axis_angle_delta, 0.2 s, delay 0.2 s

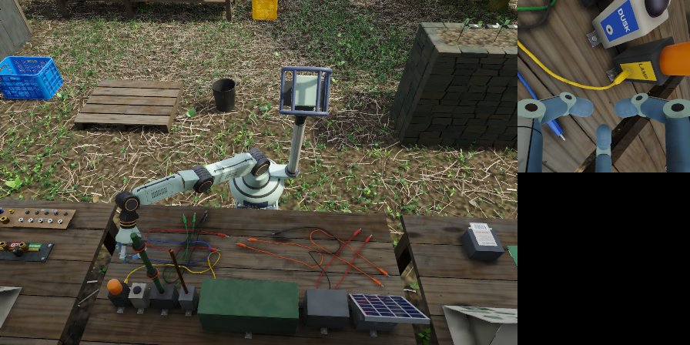R 602 -495 91, 56 -5 -83, 41 -85 33, 28, tips 0 -22 133, 19 11 133, -19 11 133. Base. Camera 1260 58 1359, -67 -2 -74, -3 100 0

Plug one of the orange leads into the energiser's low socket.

position: -0.4 0.2 0.0; rotation: 0.98 0.17 0.08 0.9; thumb: 0.0 0.0 0.0; index: 0.0 0.0 0.0; middle: 0.0 0.0 0.0
base: 0.0 0.0 0.0
